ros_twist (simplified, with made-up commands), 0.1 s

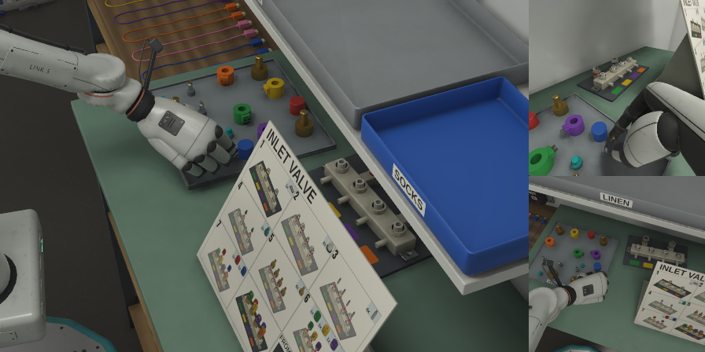R 578 136 37, 49 30 -82, 55 -83 3, 0, tips 22 52 177, 23 80 179, 9 62 106, -14 57 94, -30 55 85. Base. Camera 407 -1131 1130, 14 72 -68, 98 -22 -3

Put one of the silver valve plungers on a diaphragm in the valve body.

twist: {linear: {x: 0.000, y: -0.007, z: -0.002}, angular: {x: 0.00, y: -0.01, z: -0.05}}
gripper: {position: 0.000}
thumb: {thumb_x: 0.000, thumb_y: 0.044, thumb_z: -0.006}
index: {index_x: 0.001, index_y: -0.036, index_z: -0.005}
middle: {middle_x: 0.000, middle_y: 0.000, middle_z: -0.022}
ring: {ring_x: 0.001, ring_y: -0.003, ring_z: -0.024}
little: {little_x: -0.008, little_y: -0.001, little_z: -0.019}
cmd_vel: {linear: {x: 0.000, y: 0.000}, angular: {z: 0.00}}
